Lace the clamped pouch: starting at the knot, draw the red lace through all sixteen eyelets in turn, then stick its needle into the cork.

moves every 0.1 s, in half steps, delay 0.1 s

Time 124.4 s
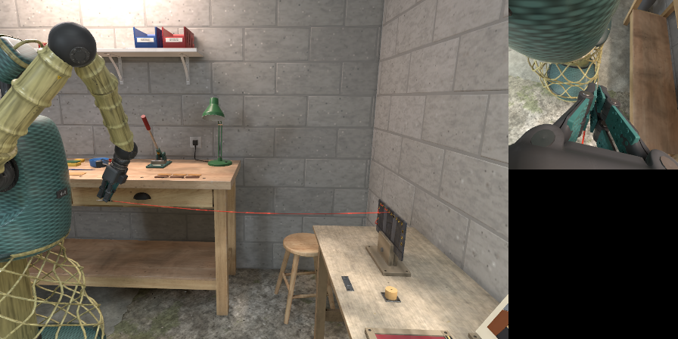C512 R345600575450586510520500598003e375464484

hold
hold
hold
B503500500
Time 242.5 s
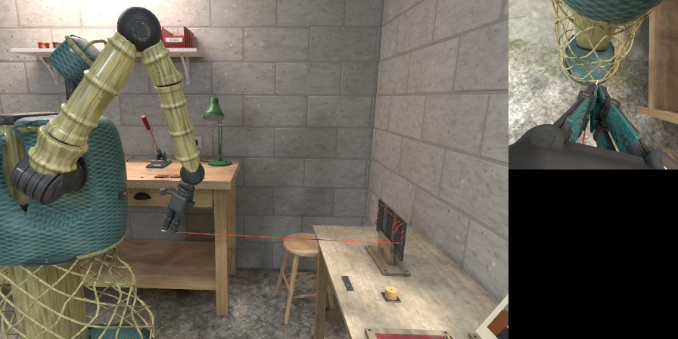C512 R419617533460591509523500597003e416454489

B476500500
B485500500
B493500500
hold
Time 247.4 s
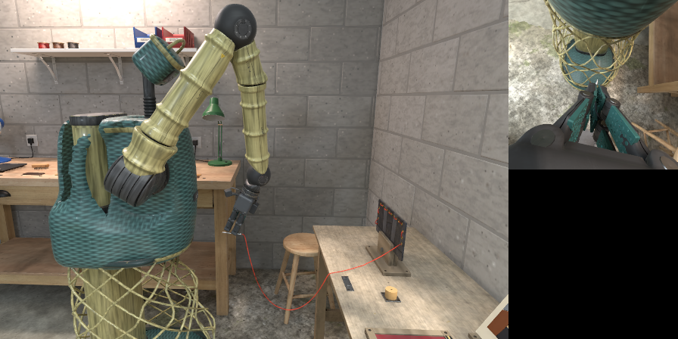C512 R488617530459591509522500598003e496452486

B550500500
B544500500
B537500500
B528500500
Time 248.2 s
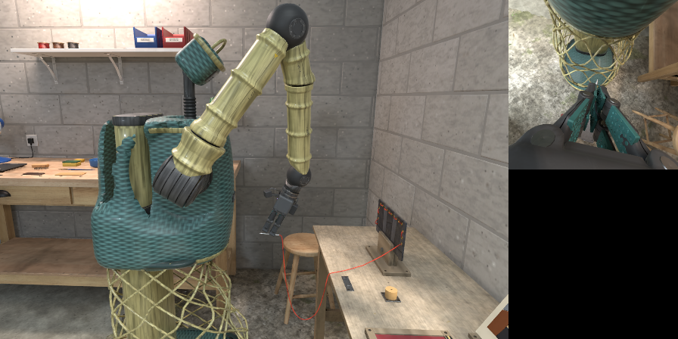C512 R517617528459591509522500598003e521452484

hold
hold
R516498492500498496500
R532494484499496489500
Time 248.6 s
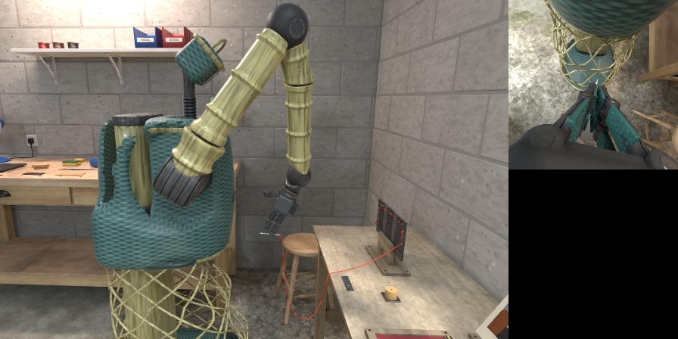C512 R517617528460591509522500598003e521452484

R556490473500492482500
R576488465498488474500
R591486458499486470500
R600486454498486468500
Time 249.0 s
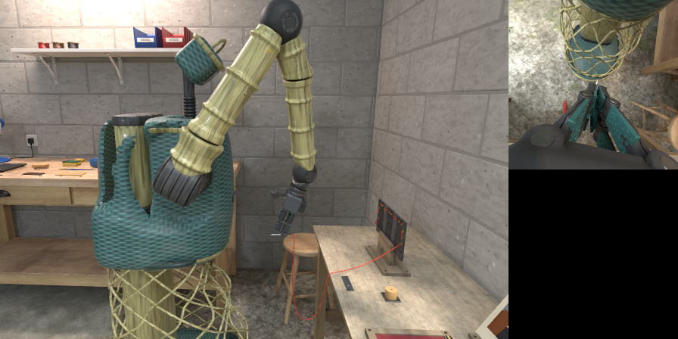C512 R531614521474596507515497599003e514447483

R602484450497486466500
R604484449499484465500
R605484451498484463500
R605484451498486463500
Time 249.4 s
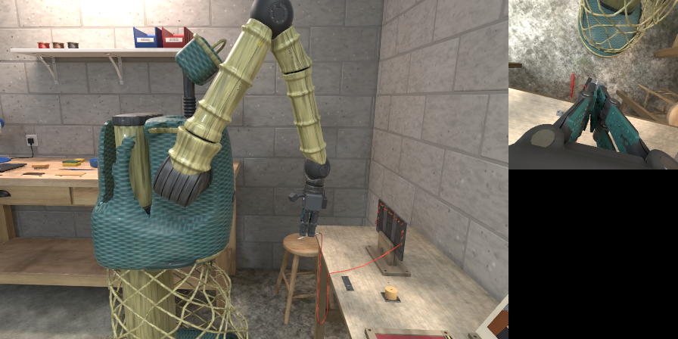C512 R554611510498600505503495600003e510445482

R603482452499486465500
R603484452499486465500
R599492452499486461500
R593502453501486457500
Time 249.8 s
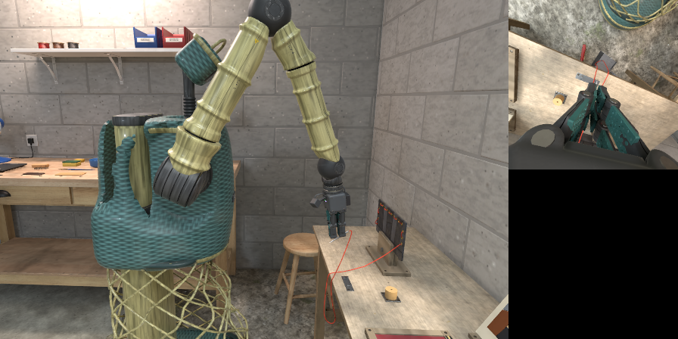C512 R577607499523597505491497600003e510445481

R578518455504488454500
R565536455508488447500
R554546460510490444500e584558499
R547548464513490445500e600576440
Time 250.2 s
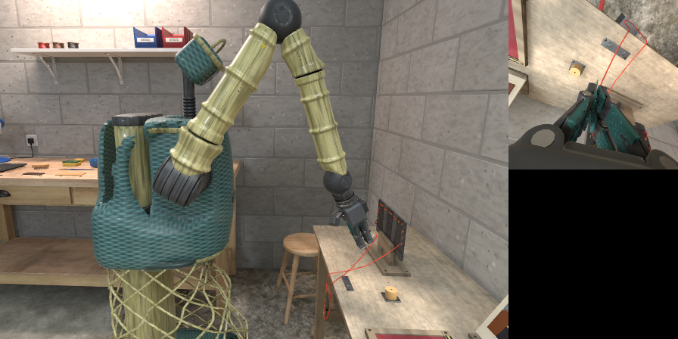C512 R593612489555583513480498598003e523454481

R541552460511492446500e606594413
R536554460510492448500e607612414
R530552470508494458500e592610433
R520548481507496470500e572596452
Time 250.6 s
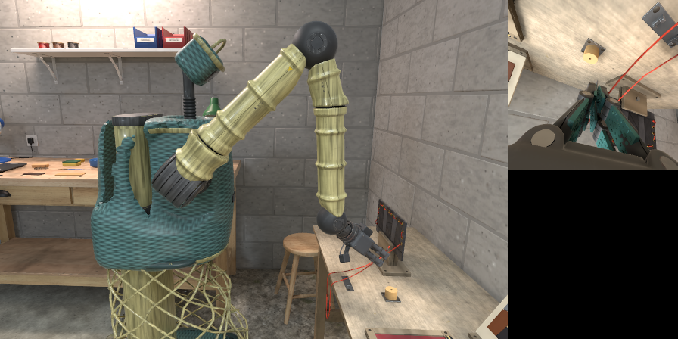C512 R602624481580555523472500596003e545475463

R512544488506500479500
R507538492505500487500
R505530496503500492500
R501520497
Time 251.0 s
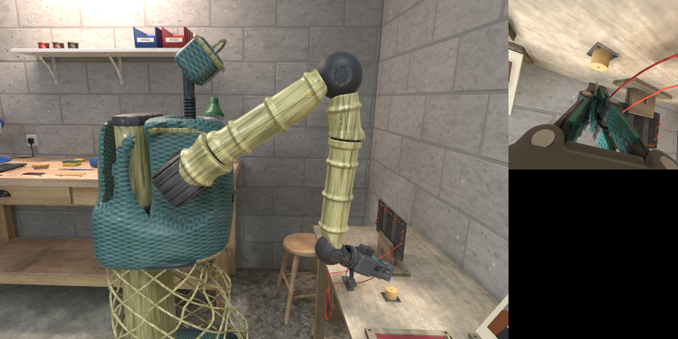C512 R605633478586543526471500596003e554489458

R500510500
hold
hold
hold
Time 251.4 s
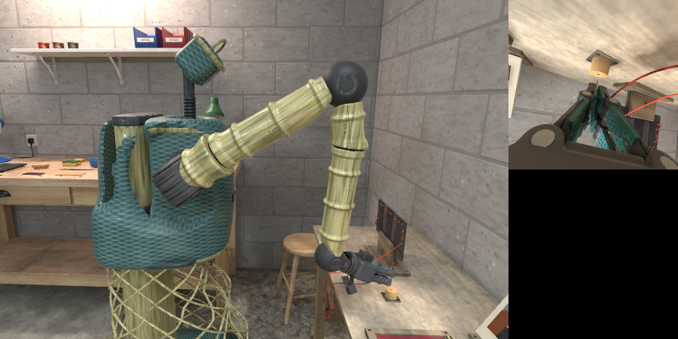C512 R605635478587542526471500596003e555491458

hold
R504502500
R506504499499500498500
R504508500
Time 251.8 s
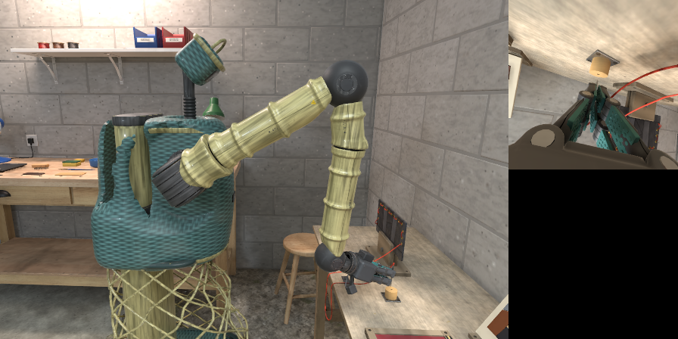C512 R606635478587542526471500596003e555491458

R500510500
R500510500
R500510500
R500510500
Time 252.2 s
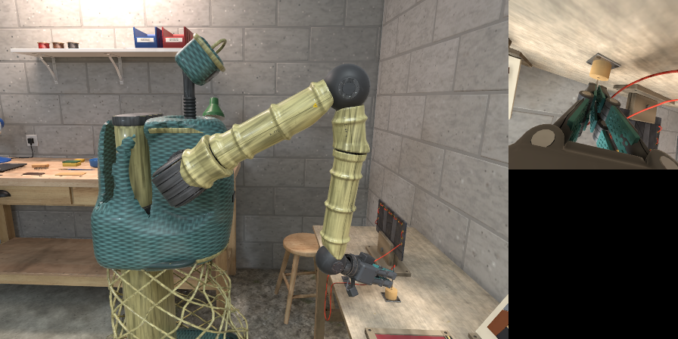C512 R606637478587542526471500596003e557494458

R500510500
R500508500
R500506500
R498504501
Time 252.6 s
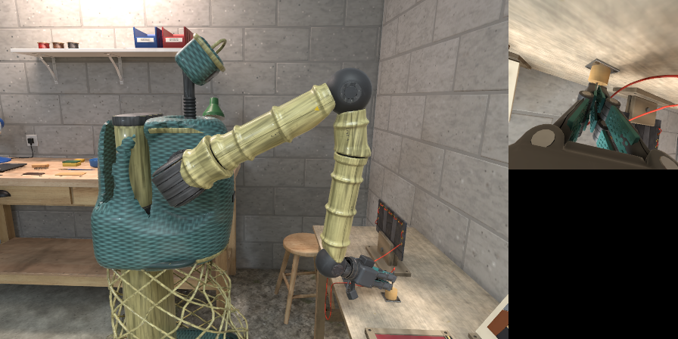C512 R606640478587542526471500596003e558496458

R498504501
R500504500
R500504500
R500504500
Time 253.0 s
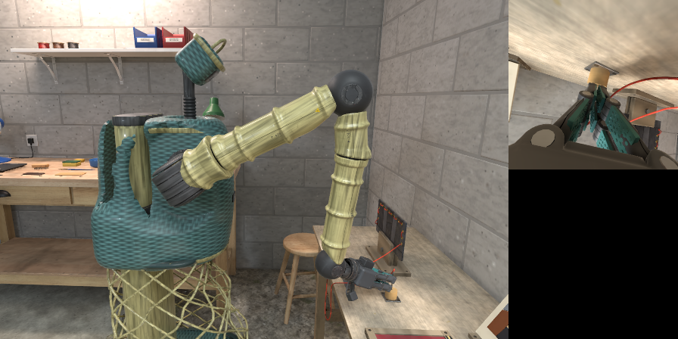C512 R606640478587541526471500596003e558497457

R500506500
R500500500500500500500
hold
hold
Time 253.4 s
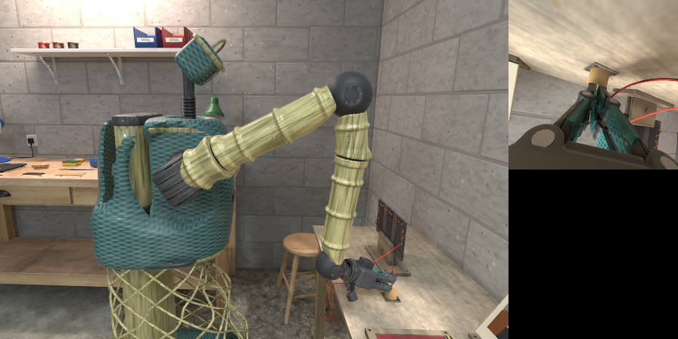C512 R606641478587541526471500596003e559497457

hold
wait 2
R500500500500500500512
R502500499
hold
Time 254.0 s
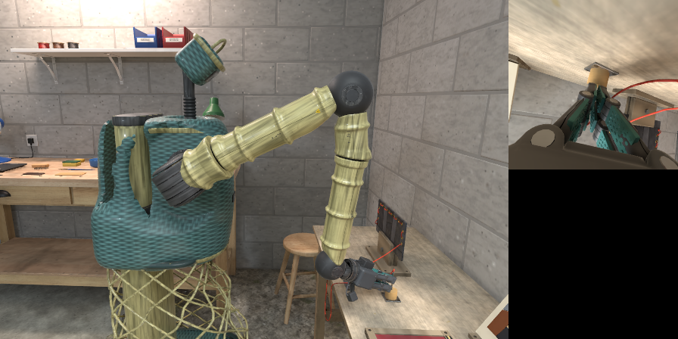C512 R606641478587541526471501596010e559497457

hold
hold
hold
R493496499498500505512
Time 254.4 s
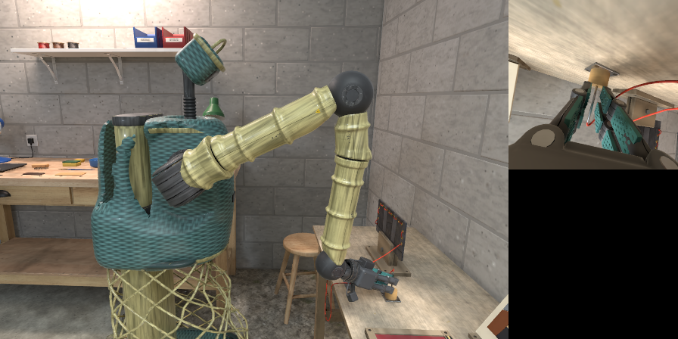C512 R606641478587541526471500596018e559497457

R485492496498500510500
R475486494496500515500
R467480492493500521531
R465466488492500529500
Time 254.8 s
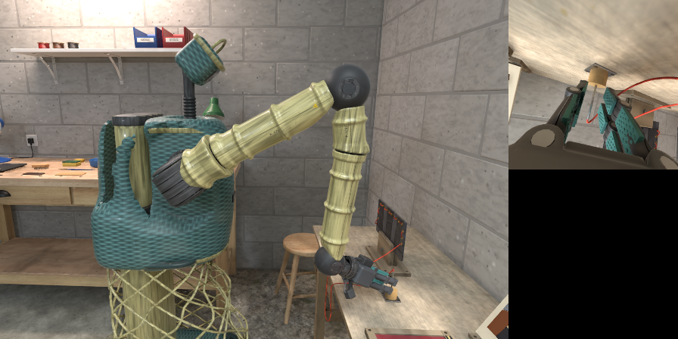C512 R602639477583550525471500596033e554488460

R466452485490500534500e430398530
R469438482489500541500e409384542
R472426480486500545500
R474422479486500545500
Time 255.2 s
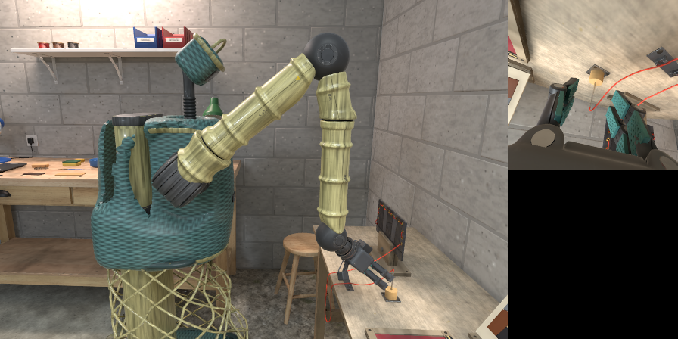C512 R595627473567571520471499596060e535464465

R475424476487498542500
R481434478489498537500
R487448486490500529500
R493468495494500519500
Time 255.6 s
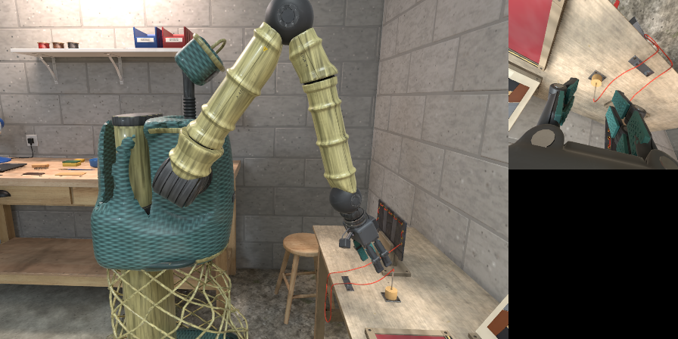C512 R590612468544589513472500596060e514451452

R499488498
R502498499
hold
hold
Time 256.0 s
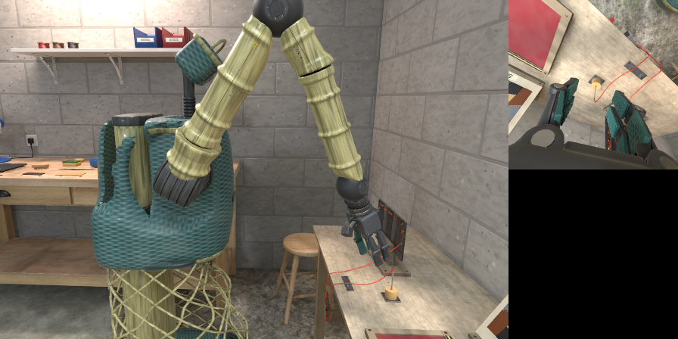C512 R590609468539591512472500596060e512450449

hold
hold
hold
hold
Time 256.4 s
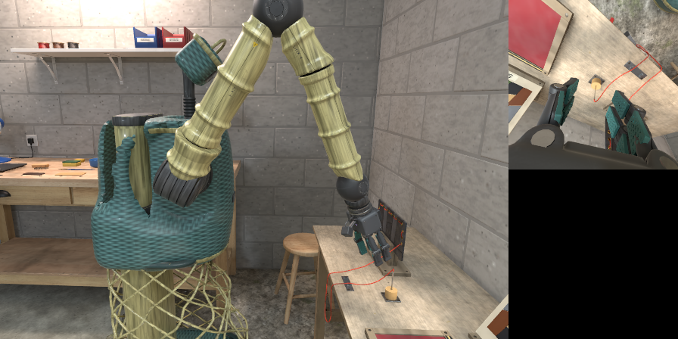C512 R590609468539591512472500596060e512450449

hold
hold
hold
hold
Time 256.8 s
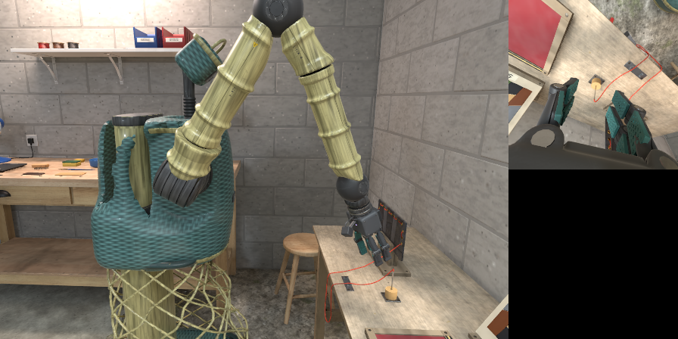C512 R590609468539591512472500596060e512450449

done
